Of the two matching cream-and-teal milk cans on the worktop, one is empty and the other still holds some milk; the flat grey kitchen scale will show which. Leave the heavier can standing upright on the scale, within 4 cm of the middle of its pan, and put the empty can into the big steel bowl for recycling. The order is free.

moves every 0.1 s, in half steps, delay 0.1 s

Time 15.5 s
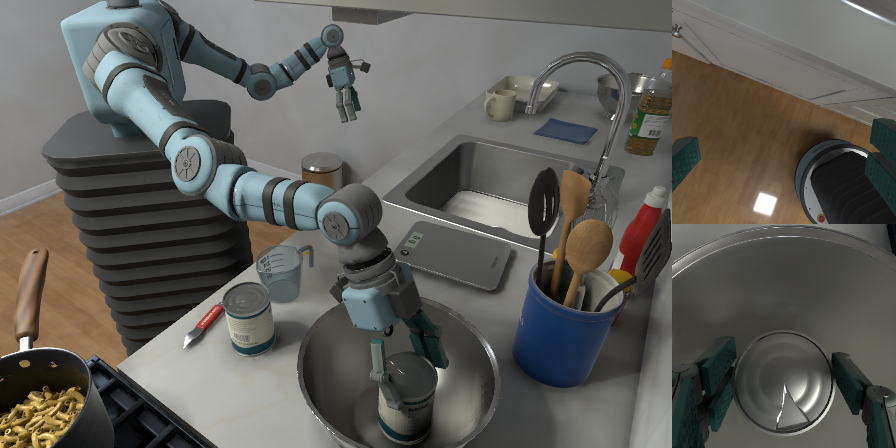C533 R522618344534589469433500426075e452568395 L511614575526595483476489404120e443586573

hold
R498498500
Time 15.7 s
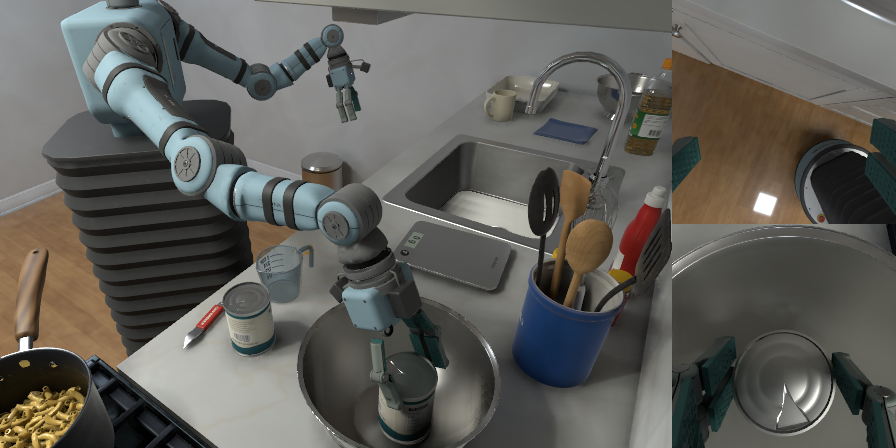C533 R522618344534589469433500426075e452568395 L511614575526595483476489404120e443586573

hold
hold
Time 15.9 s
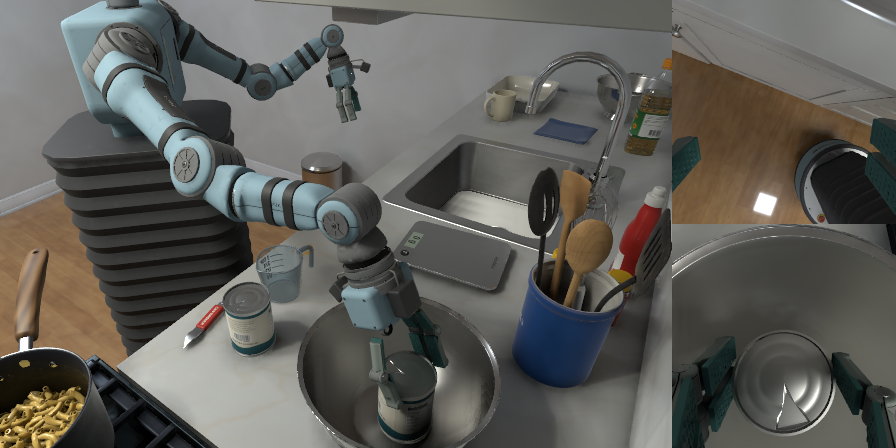C533 R521618344534589469433500426075e452568395 L511614575526595483476489404120e443586573

R500500500500500500522
hold
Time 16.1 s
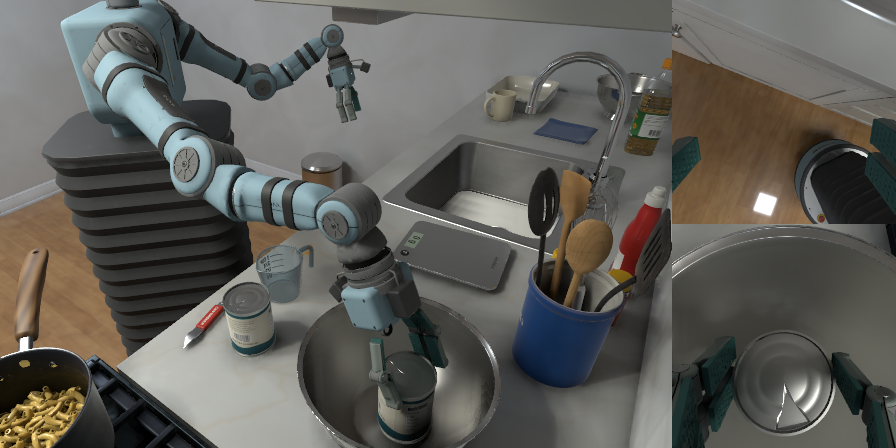C533 R521618344534589469433500426075e452568395 L511614575526595483476489404120e443586573

hold
hold
